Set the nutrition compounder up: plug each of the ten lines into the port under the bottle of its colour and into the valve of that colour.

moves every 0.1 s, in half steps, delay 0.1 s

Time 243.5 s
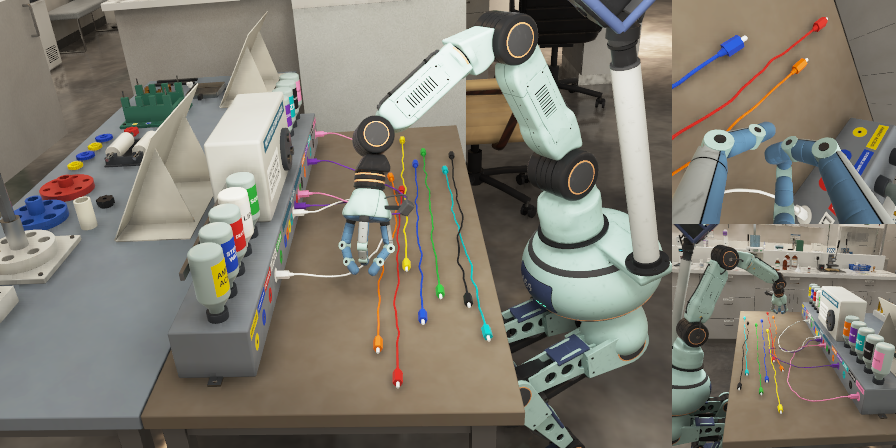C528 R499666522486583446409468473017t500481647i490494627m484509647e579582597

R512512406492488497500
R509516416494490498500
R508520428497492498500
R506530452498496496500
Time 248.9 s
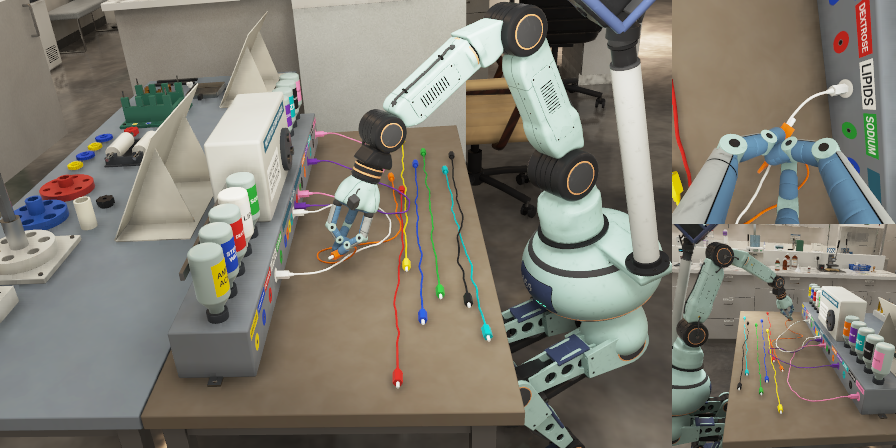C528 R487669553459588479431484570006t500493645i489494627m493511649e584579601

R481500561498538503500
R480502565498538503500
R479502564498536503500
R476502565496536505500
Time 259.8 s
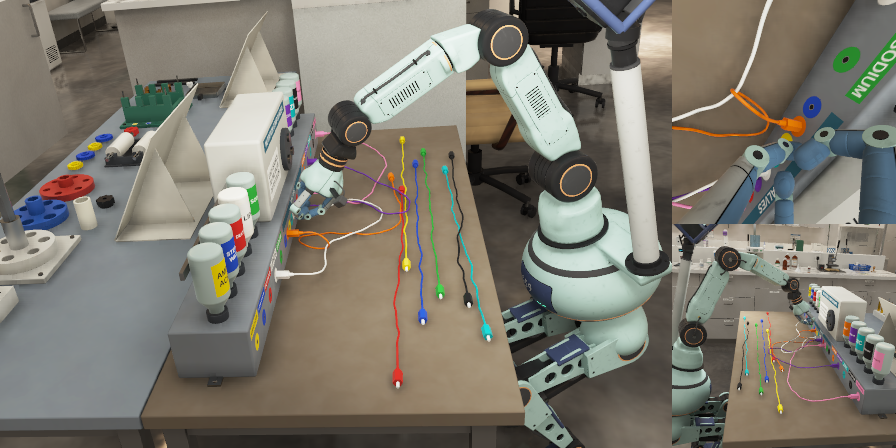C528 R468670586453588504412453507017t500513639i516510608m484509609e575582602

Rt500491506
Rt500502497i491495503m509495503
Rt500493501
Rt500482504i491494503m509494503
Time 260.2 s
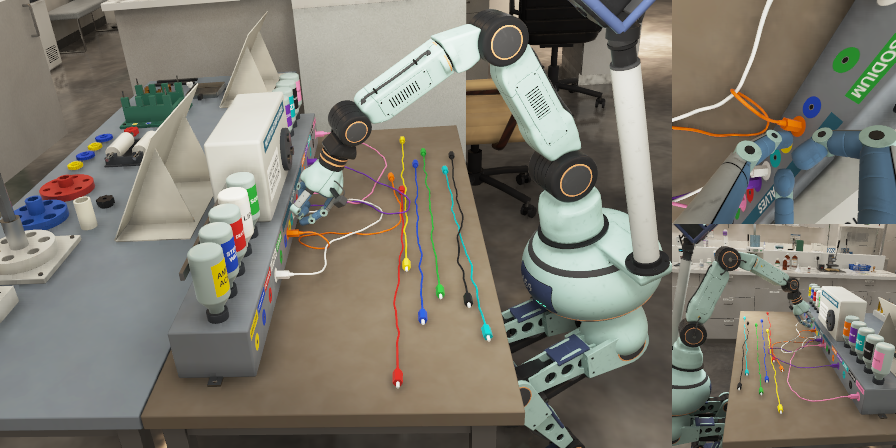C528 R468670586453588504412453507006t500504644i513507610m488507611e576582602

Rt500483504i490494502m510494502
Rt500483502i490494501m509495502
Ri489495501m508497503
Rt500496498i489496501m507499504
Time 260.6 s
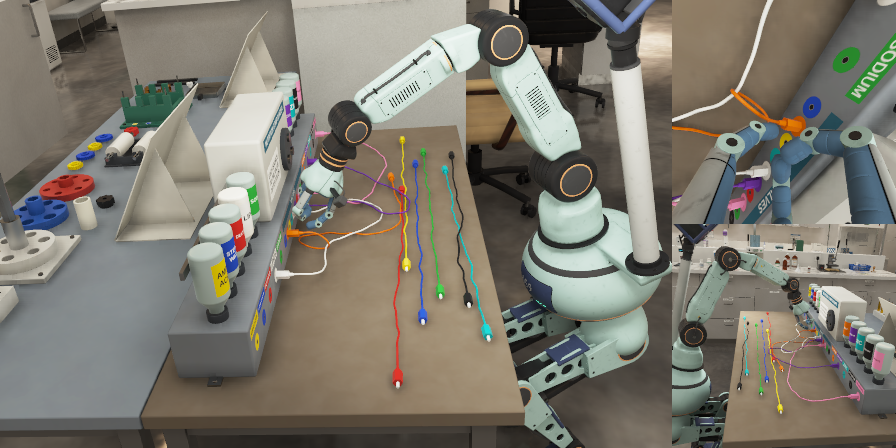C528 R468670586453588504412453507006t500482648i507501618m492501619e576582602

Rt500502497i488497501m506500505
Rt500504497i488497500m505501505
Rt500505496i488496500m504502505
Rt500505496i489496500m503503506
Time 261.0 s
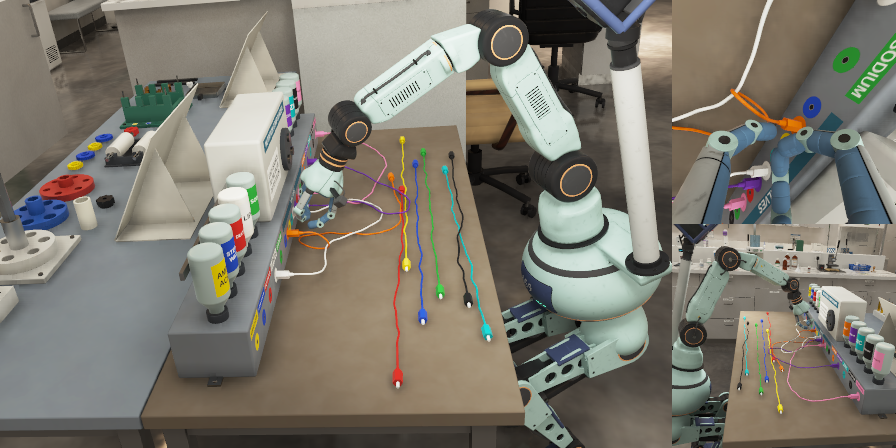C528 R468670586453588504412453507004t500482646i504500627m491500627e576582602

Ri489495499m502504506
Rt500502498i488495496m501504506
R502498501m500503506
R506486502499500502500t500501499m498502505
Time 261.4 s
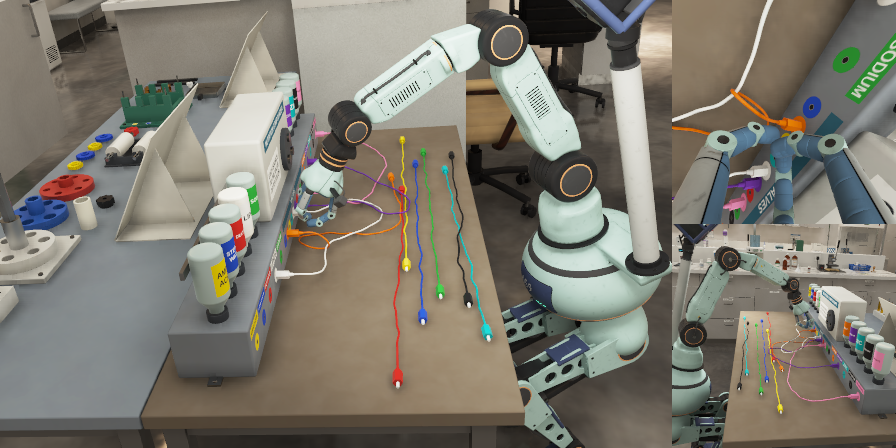C528 R468670586453588504412453507006t500486642i494495629m489506638e576582602

R512472504498502503500m497502506
R522468517496512505500m495503506
R530474533495522504500
R533484548492528501500
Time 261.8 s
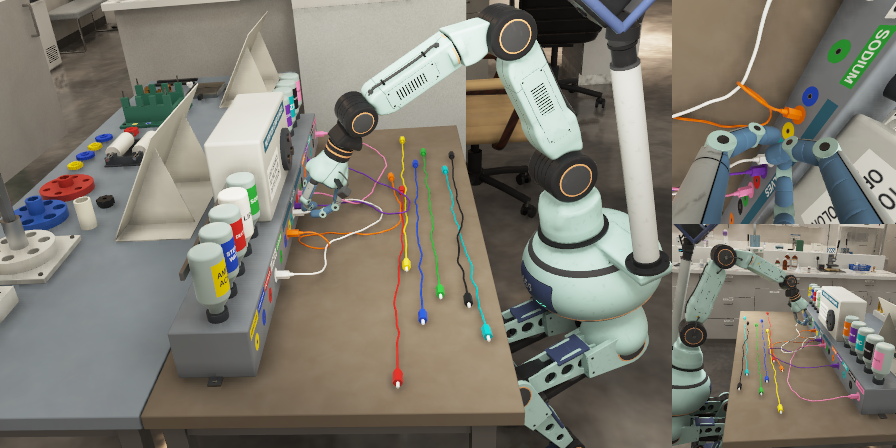C528 R472665588451587505414451513012t500487641i490494627m485509645e580580603

R533492553493532500500
R531496552493536500500
R531498549492536501500t500500501
R529500548492536501500
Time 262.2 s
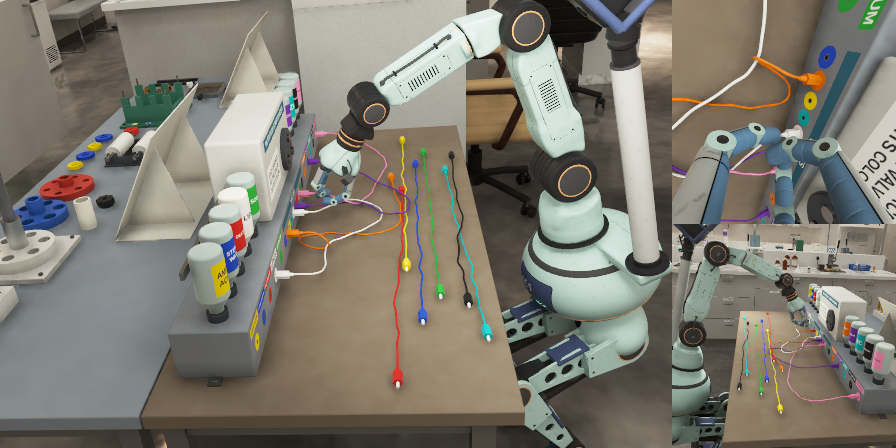C528 R479663599453587512420452537013t500487641i490494627m484509646e587577605

R526500545492536501500t500499501
R523500543493538502500
R524502541493536502500
R524502541492536504500
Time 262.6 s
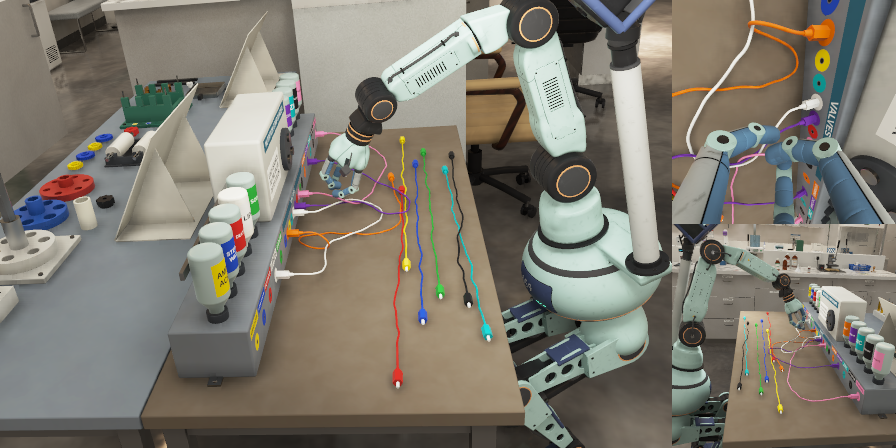C528 R484663609455587519435453560013t500486642i490494627m484509646e592575606

R524502541492536504500
R521502539494536505500t500499501
R521502539494536505500
R521502539494536505500
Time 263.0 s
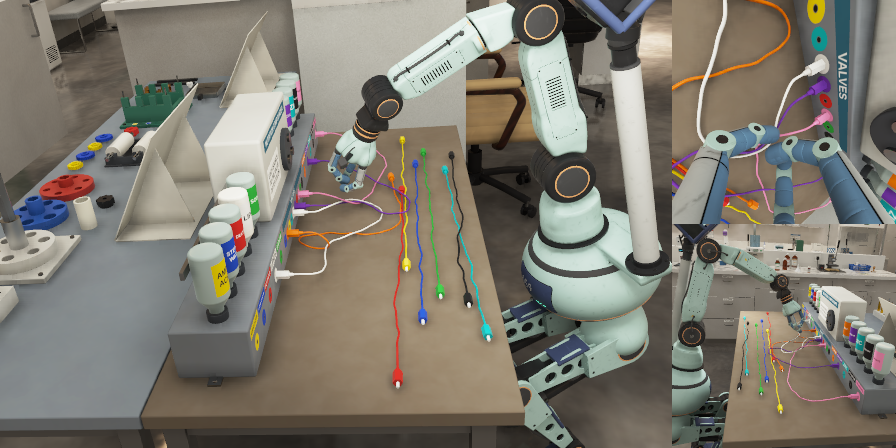C528 R490663618458587526455455577014t500486643i490494627m484509646e595575607

R522502537494536505500
R522502537495534506500
R522502537494536508500t500499501
R520502536494536508500
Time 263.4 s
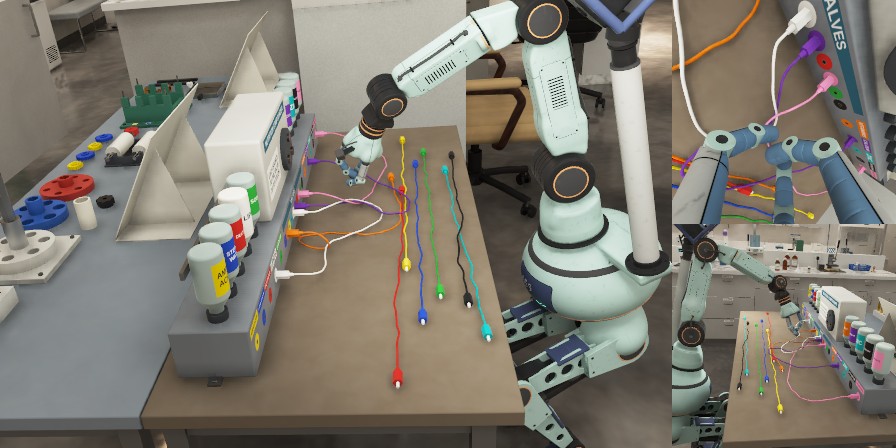C528 R495664627461586532480458588014t500485643i490494627m484509646e597574607

R519502537497534508500t500499501
R519502537497534508500t500499501
R521504539496536509500t500499501
R522504537496536509500t500498501
